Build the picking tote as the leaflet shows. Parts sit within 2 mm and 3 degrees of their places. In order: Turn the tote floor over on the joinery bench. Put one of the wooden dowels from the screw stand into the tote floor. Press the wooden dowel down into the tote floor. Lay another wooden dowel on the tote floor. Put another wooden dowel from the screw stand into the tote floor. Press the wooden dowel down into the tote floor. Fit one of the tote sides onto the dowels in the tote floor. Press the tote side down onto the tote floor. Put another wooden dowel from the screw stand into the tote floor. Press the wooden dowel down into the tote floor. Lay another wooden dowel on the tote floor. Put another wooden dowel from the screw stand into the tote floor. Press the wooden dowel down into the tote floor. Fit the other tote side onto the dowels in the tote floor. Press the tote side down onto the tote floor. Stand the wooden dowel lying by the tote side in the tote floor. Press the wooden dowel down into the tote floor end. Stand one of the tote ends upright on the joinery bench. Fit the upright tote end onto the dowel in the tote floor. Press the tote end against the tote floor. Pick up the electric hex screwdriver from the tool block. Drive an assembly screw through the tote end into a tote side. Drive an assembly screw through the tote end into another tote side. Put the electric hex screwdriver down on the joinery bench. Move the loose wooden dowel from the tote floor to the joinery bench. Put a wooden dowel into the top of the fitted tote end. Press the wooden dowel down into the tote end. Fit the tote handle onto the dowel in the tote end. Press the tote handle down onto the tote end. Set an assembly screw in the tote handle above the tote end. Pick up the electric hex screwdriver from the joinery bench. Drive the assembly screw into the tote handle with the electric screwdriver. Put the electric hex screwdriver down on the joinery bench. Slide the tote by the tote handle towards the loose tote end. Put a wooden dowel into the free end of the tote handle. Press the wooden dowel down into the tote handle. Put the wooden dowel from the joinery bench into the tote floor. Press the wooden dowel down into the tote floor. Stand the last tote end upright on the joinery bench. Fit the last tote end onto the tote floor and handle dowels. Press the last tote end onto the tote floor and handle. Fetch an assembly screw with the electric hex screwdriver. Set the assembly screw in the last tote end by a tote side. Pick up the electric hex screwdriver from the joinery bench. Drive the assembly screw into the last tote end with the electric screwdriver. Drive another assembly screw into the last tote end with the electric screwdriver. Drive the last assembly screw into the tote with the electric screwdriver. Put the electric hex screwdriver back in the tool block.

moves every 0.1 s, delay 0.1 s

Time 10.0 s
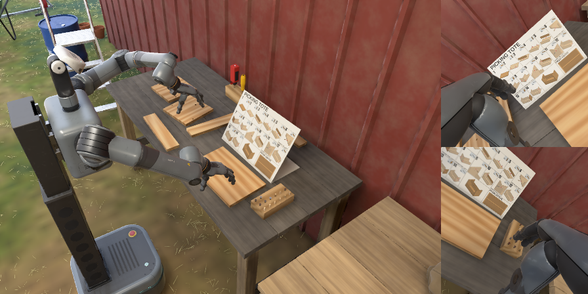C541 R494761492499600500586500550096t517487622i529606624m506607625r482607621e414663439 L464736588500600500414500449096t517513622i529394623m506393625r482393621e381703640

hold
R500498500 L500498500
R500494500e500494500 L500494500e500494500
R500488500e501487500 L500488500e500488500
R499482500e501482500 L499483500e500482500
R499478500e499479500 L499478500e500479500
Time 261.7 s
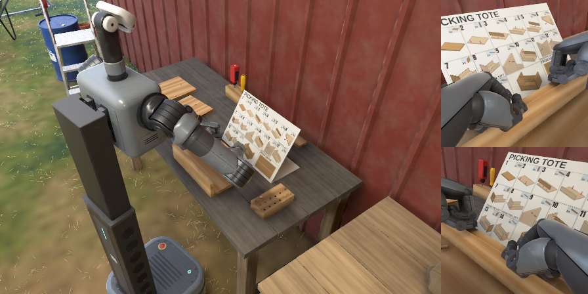C541 R511799576471587540562485577000t538563602i525542565m506540564r487537560e515715463 L493798600529587460407516466000t537437602i525457565m506460565r487462560e379722601

R491511498r500499500 L496510498
R491512499r500499500 L496511498r500501499
R491514499 L496512498
R491514499r500499500 L496513498r500502499
R491515498 L496514498
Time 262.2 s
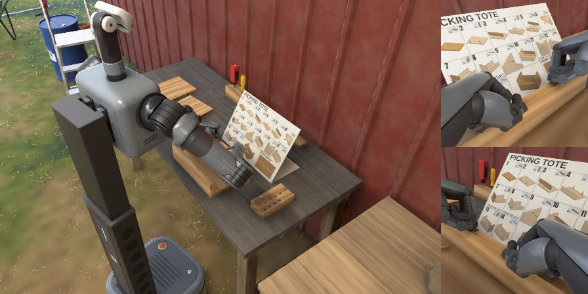C541 R511799576472587540561484577000t538563602i525542565m506540564r487538559e514716462 L493798600530587461407516466000t537437602i525457565m506460565r487461560e379722600

R490516498 L496515498
R491516497
R490517497r500498502 L495516497r500502499
hold
hold
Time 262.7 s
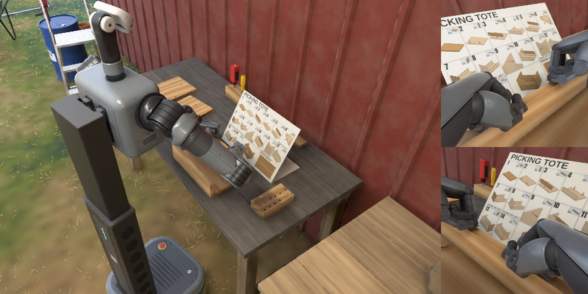C541 R511799576473588540561484577000t538563602i525542565m506540564r487538557e514716463 L493798600530588462407517467000t537437602i525457565m506460565r487462559e380722600

Rr500498503 L495516498
Lr500502499
Rr500497504
R489517496 L495517497
R489519496r500498505 L495518497
R489520495
R489521495
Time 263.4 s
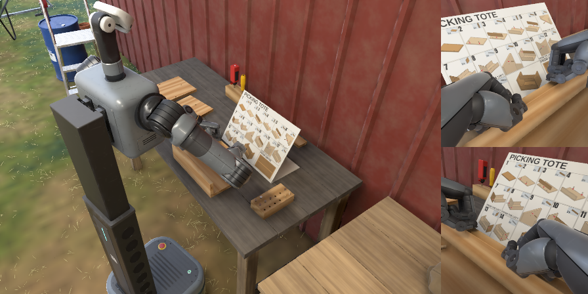C541 R511799576474588541562483577000t538563602i525542565m506540564r487536557e514717463 L493798600530588462407517467000t537437602i525457565m506460565r487463559e380722600

hold
Lr500502500
R483519495 L495519497
R483517495r500500506 L494521497
R482516496 L494522497
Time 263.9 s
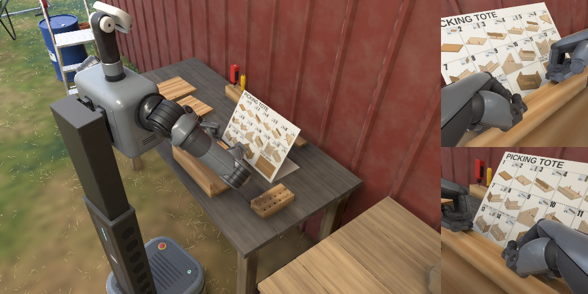C541 R513799576475587541563483575000t538563602i525542565m506540564r487536557e514717463 L493798600530588462407517467000t537437602i525457565m506460565r487463558e381722600

R483515497r500500506 L494522497
Rr500500506 L494522497
Lr500501502
L493520497
R486517500r500498504 L493519497
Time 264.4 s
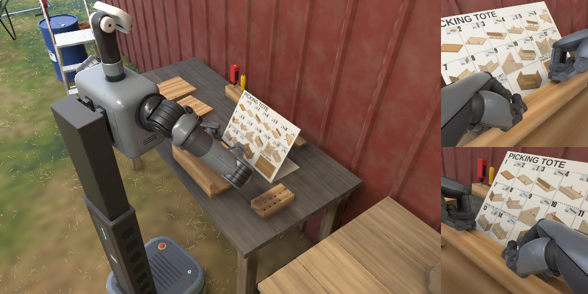C541 R512799575474588540562484577000t538563602i525542565m506540564r487538559e515716463 L494799600530588463407518467000t537437602i525457565m506460565r487463557e381722600

L494518497r500500503
hold
R485517499r500498505
Rr500497505
hold
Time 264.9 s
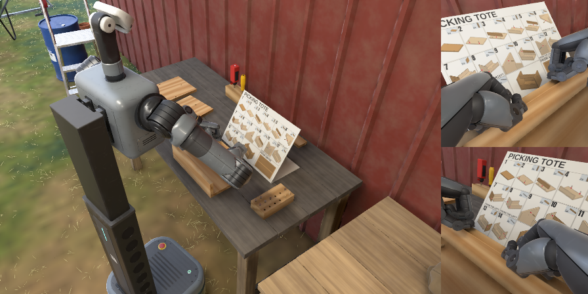C541 R512799576474588540562484577000t538563602i525542565m506540564r487538558e514716463 L493799600530588463407517467000t537437602i525457565m506460565r487462559e380722600

R488511500501499505500 L496512498495499501500
R493503500501500503500 L498503499497500500500
R496492501 L499491499498500500500
R497479502503501503500r500498502 L500478500r500501499
R498466503r500500499 L501467500
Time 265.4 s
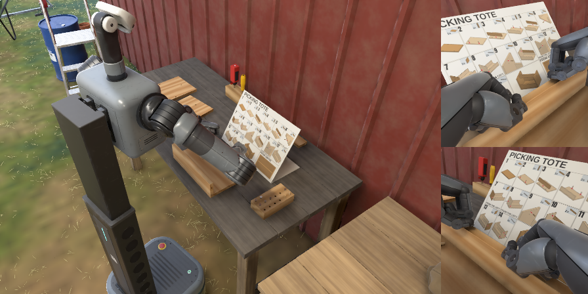C541 R512799575473589538561485578000t538563602i525542565m506540564r487536563e517713463 L492798600529588463407516467000t537437602i525457565m506460565r487463561e378720603

R500464500t499501499r500501497 L499466500r500499499
R500476499r500502497 L499476500r500499499
R501492499
R501500500r500501499
hold
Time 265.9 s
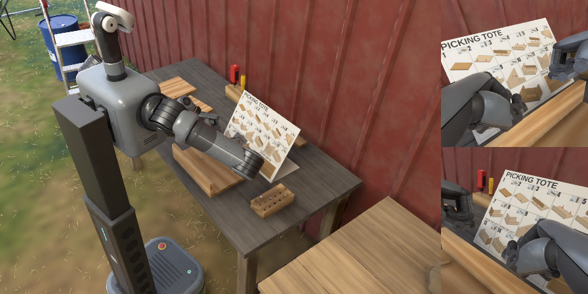C541 R511785575472587541562484577000t538564602i525542565m506540564r487537560e522704461 L492784600529588462407517466000t537437602i525457565m506460565r487462559e377708612

L499500500
L499500500
R500501501
R500501502 L500501501
hold
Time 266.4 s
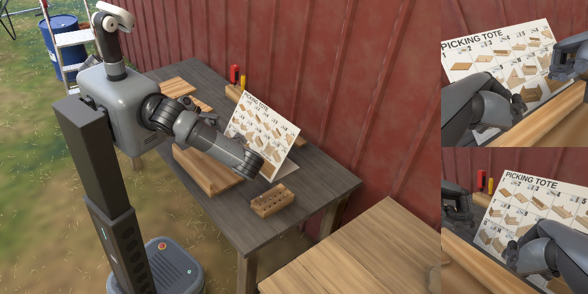C541 R511785575472587541562484576000t538564602i525542564m506540564r487537560e522704461 L492784600529587462407517467000t537437602i525457565m506460565r487462559e377708612

hold
L499501499
hold
R500501499 L500500499 B499500498
B494500487
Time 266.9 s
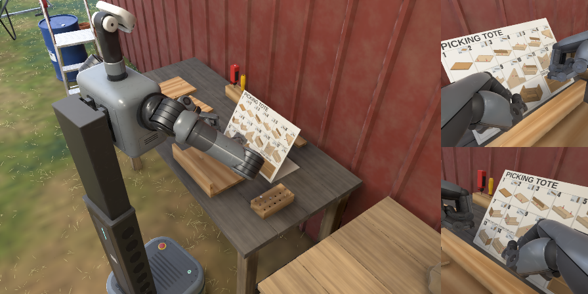C541 R511785576472587541562484577000t538564602i525542564m506540564r487537560e522704461 L492784600529587462407517467000t537437602i525457565m506460565r487462559e377709612

B486500469
R500499498 L500500498 B478501448
R499498495 B473502433
L500498495 B472502427
R500500498 B474502432
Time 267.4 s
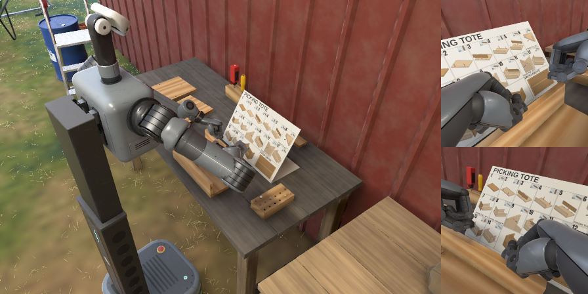C541 R513785558477587543570485570000t538564602i525542564m506540564r487537560e512704443 L497784584525587458404516477000t537437602i525457565m506460565r487462559e383709608

B480502445
B487502464
L500502504 B494501485
R500501504 L500501504
R500501503
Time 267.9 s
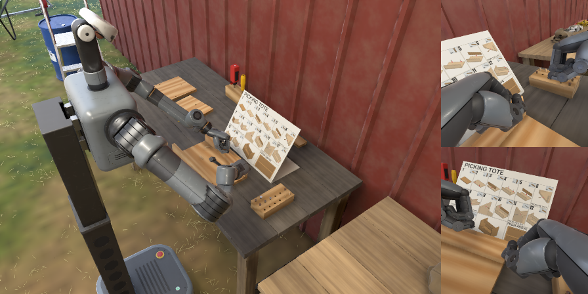C541 R515785533484587547581484557000t538564602i525542564m506540564r487537560e494705419 L503784561518588455402517493000t537437602i525457565m506460565r487462559e395709604

hold
L499500499
hold
hold
hold
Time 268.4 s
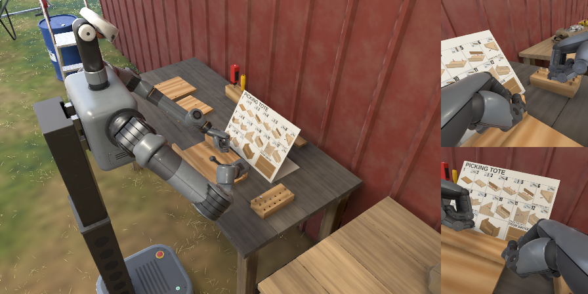C541 R515785534484587547580484557000t538564602i525542564m506540564r487537560e495705421 L502784562518587455402517492000t537437602i525457565m506460565r487462559e394709604

hold
Lt500499500i500502501 B500500500
Lt499508508i499506516m500500501
Lt495530520i499495544m500499504r500500502
Lt486557521i502462558m500499505r500499504
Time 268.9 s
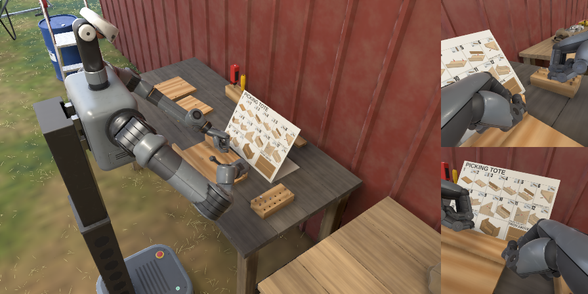C541 R515785534484587547580484557000t538564602i525542564m506540564r487537560e495705421 L502784562518587455402517492000t538439605i524460568m506460565r487462559e394709604

Lt486557511i505435544m500497508r500498506
Lt485545500r500498505
Lt490524496i503470499m500498504
Li501489498m500499502r500499502
hold
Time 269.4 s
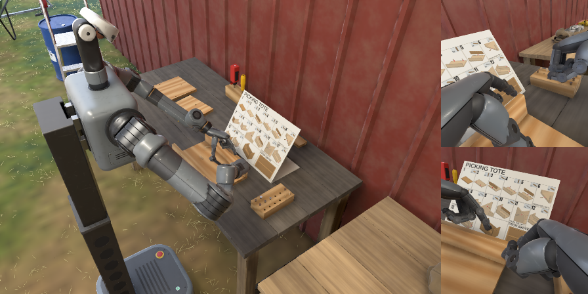C541 R515785534484587547580484557000t538564602i525542564m506540564r487537560e495705421 L502784562518587455402517492065t520509623i529399625m506457574r487460566e394709604

hold
L487499497500495501500t500496501i500503501
L473499495500490503500t499491502i499508501
L467499496501487504500t500490501i499512500e499466519
L467500496501487504500t500488499i499510499e496475513
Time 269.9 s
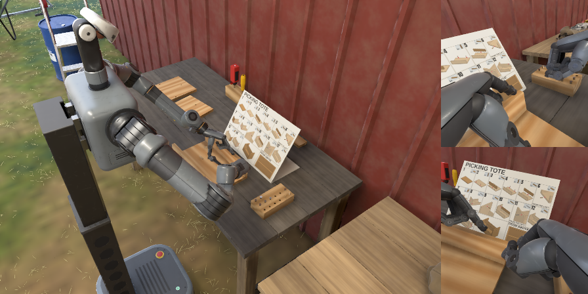C541 R515785534484587547580484557000t538564602i525542564m506540564r487537560e495705421 L497784561520588457402515485063t517508623i528400625m506456575r487460567e394702609

L472502497501489504500t500489494e496484508
L480501498501492503500t500488489i500506492e497489505
L484501499500493503500t500488485i499511485e497493503
L485500500500492503500t500490489i499511486e496495502
L485500501501491502500t500490494i499510491e496496502
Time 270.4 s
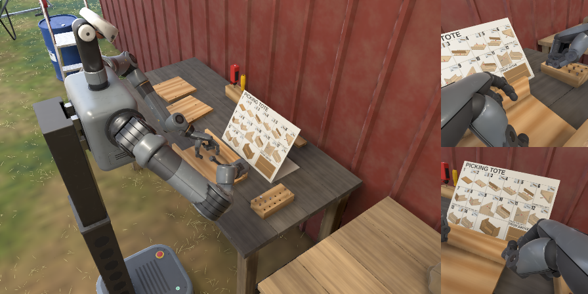C541 R515785534484587547580484557000t538564602i525542564m506540564r487537560e495705421 L483784560522590462406509466034t517488613i527418617m506456575r487460567e391693613

L485500501501490503500t500490498i499510497
L486500502500490503500t500488500i499511500
L487500504500489503500t500496500i500502499
L487500505501488504500t501491497i499510495m500500498r500500498
L488500506501488504500t500504500i500504500m500499500r500500499
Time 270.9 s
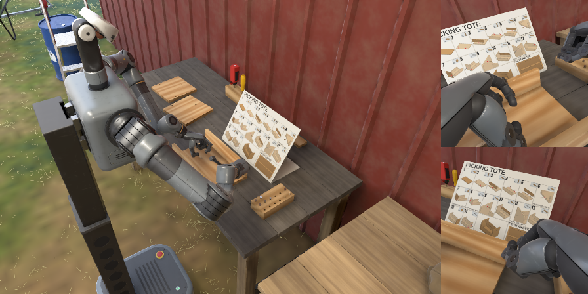C541 R515785534484587547580484557000t538564602i525542564m506540564r487537560e495705421 L476784561524591467414504449012t517473608i526432609m506456575r487460567e389692614

L488500507501487504500t500502501m500500501r500500501
L488500508501486504500t499501501m500500501r500500501e500500500
L489500509501485504500
L490499510501484505500t501491497i499509496m500500499r500500499
L490500511501483505500t503482492i499518490m500500497r500500497
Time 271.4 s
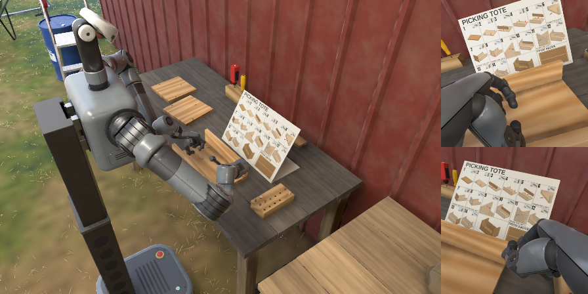C541 R515785534484587547580484557000t538564602i525542564m506540564r487537560e495705421 L469784565525593474430499429009t517472607i525436609m506456575r487460567e387692614

L491500511501483505500t500500501i500498501m500500501r500500501
L490500512501483506500m500500501r500500501e503502499
L491500513501482506500e504502499
L493500515501482505500e504503498
L494500514501483505500
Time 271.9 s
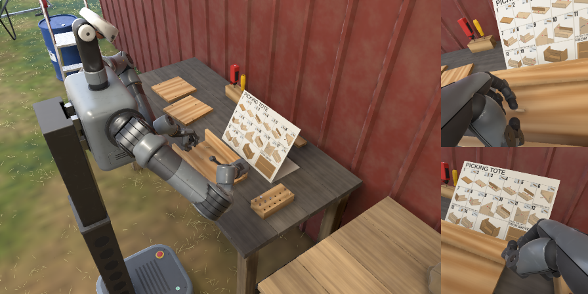C541 R515785534484587547580484557000t538564602i525542564m506540564r487537560e495705421 L464784572522596483458494410006t517469607i525438609m506456575r487460567e387693613

L494501513501484505500
L495502514502484505500
L497502514502484505500
L498502513501485505500
L499502514501486504500e507501499
